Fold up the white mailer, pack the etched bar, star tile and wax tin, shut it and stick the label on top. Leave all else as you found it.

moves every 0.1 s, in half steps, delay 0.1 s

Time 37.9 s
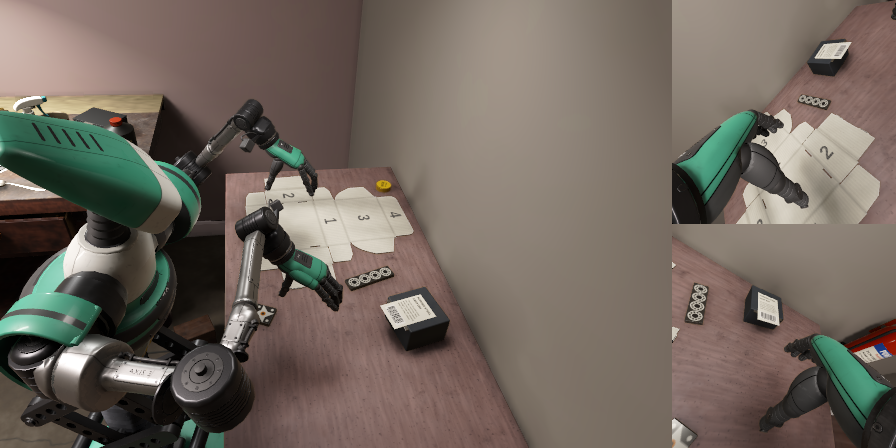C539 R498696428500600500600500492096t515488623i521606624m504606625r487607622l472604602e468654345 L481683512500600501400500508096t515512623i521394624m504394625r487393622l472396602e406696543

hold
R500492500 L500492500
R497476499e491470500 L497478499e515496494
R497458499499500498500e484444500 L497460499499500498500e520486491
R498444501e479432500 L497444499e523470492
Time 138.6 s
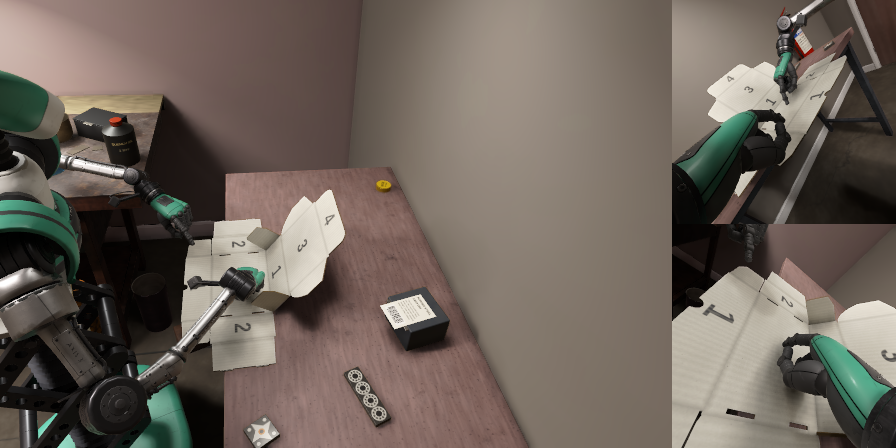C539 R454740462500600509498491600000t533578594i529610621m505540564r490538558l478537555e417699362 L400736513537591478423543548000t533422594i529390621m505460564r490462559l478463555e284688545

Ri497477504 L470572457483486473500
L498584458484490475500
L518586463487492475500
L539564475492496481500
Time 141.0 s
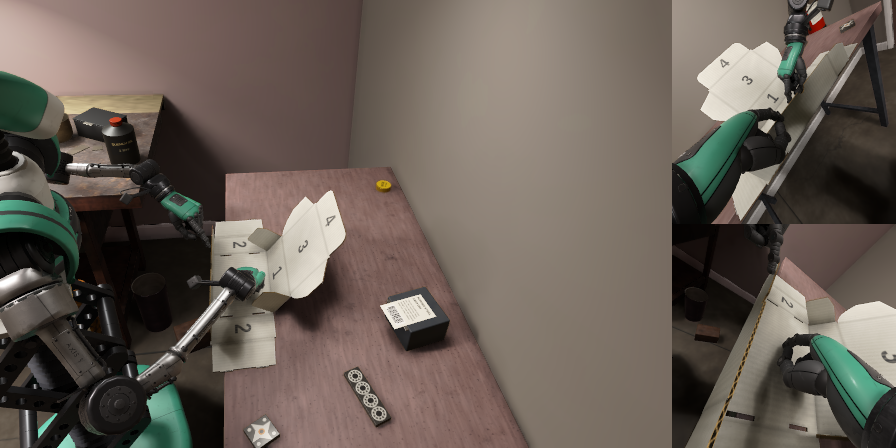C539 R454740462500600509499491600000t533578594i528608622m505540564r490538558l478537555e417699362 L412725504518598489408521534000t533422594i528386619m505460564r490462559l478463555e304700545

L528468489489464488500i501506503
L547474495489466483500
Ri499480505 L559478500490468481500i501504501
L562482501490468478500
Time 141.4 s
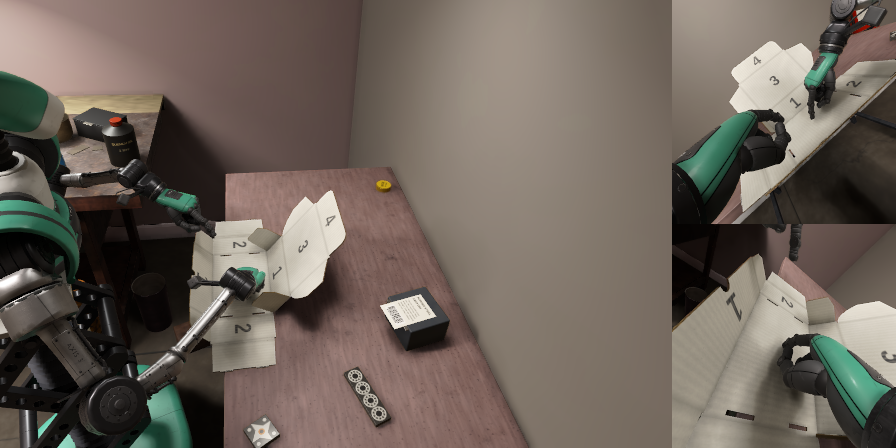C539 R454740462500600509499491600000t533578594i529609622m505540564r490538558l478537555e417699362 L417718501530595487405531508000t533422594i528388621m505460564r490462559l478463555e305708537

L560482502492470477500
Ri498479504 L548486501494476481500
L532490501495482487500
Ri499480504 L519494501498490492500
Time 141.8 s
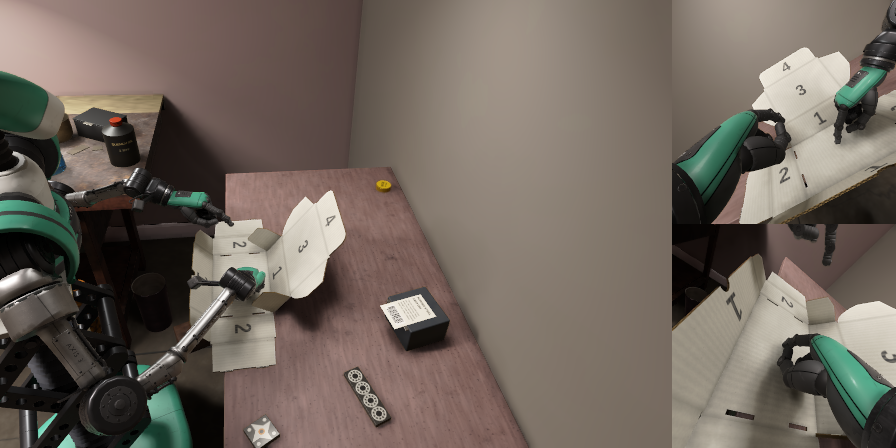C539 R455740462500600509499491600000t533578594i529609622m505540564r490538558l478537555e417699362 L429714501546588489411544487000t533422594i528390621m505460564r490462559l478463555e310716525

Ri499481504
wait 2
Ri499482504
hold
L504504503
hold
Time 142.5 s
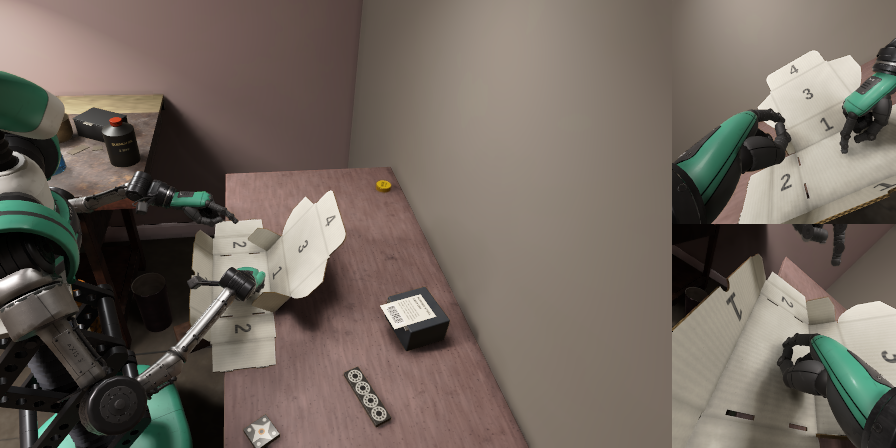C539 R455740462500600509499491600000t533578594i529609622m505540564r490538558l478537555e417699362 L431713501549586491414547482000t533422594i528390621m505460564r490462559l478463555e311718521

hold
Ri499482504 L503500501
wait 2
Lt500506509i499497499m500500504r500500501
Lt500532527i497490495m500494525r500501512l500500502
Ri499483505 Lt492577530i495486491m499466547r498484543l500499527
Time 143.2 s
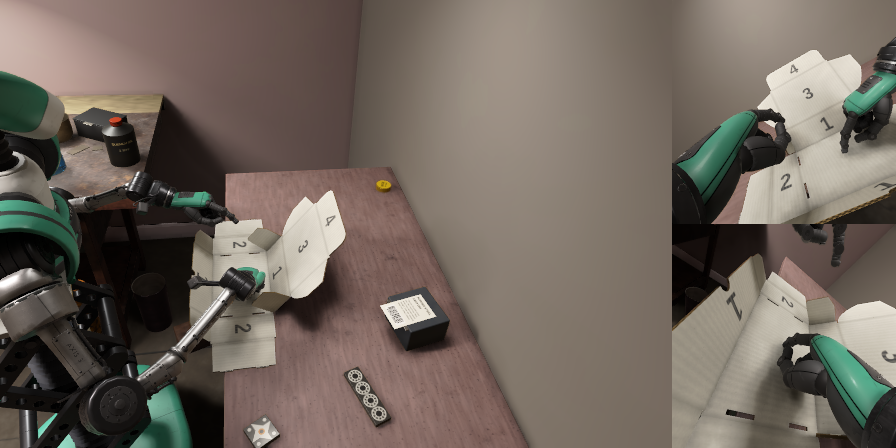C539 R455740462500600509499491600000t533578594i529609621m505540564r490538558l478537555e417699362 L431714502549587491414547482000t533423596i528390621m505460565r490462559l478463555e311718521

Lt488597508i494485489m499422541r497440554l496468550
Lt484579488i496489491m499422519r496411531l491424534
Lt491544481r500429504l490419504
Ri499482504 Lt494518488m500481494l495446479
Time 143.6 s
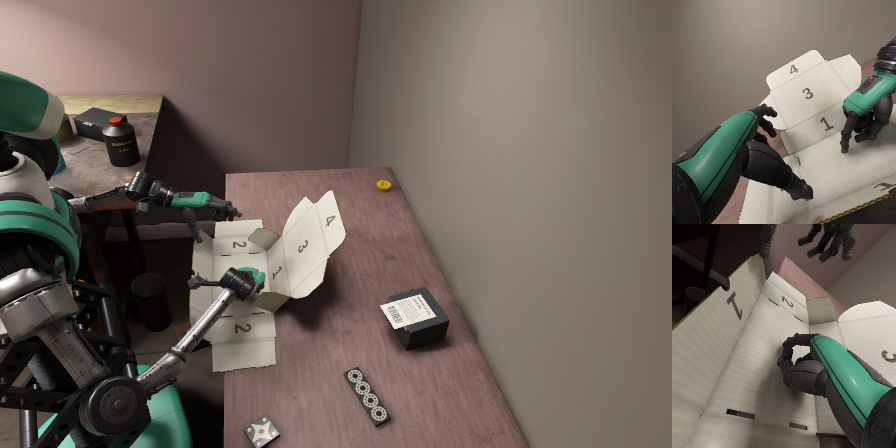C539 R455740462500600509499491600000t533578594i529610622m505540564r490538558l478537555e417699362 L431714502549587491414547483096t522519619i522373609m504392617r487409617l473430606e311718521

Lt498505495m500491495r501486493l500480483
Lt498502497l501493492
Lr500495497
Ri499483504
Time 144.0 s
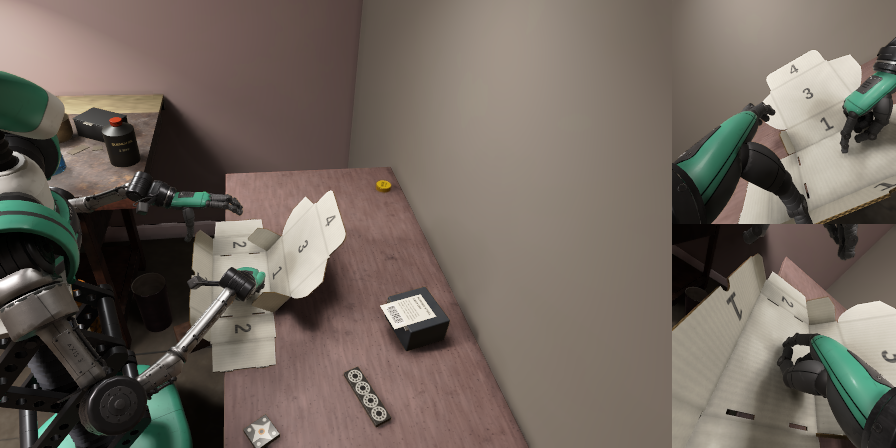C539 R455740462500600509499491600000t533578594i529609621m505540564r490538558l478537555e417699362 L431714502549587491414547482096t516536608i522370607m504371609r488370606l470377586e311718521

Lt500496503i500505504m500504504r500506505l502505506
L497502499501500497500t500490509i500511509m500510509r500512509l503510511
L490506499501500493500t500488509i500513510m500511510r500513510l503511511
L483508498502500487500t500490507i500506505m500508506r500506504l501505505
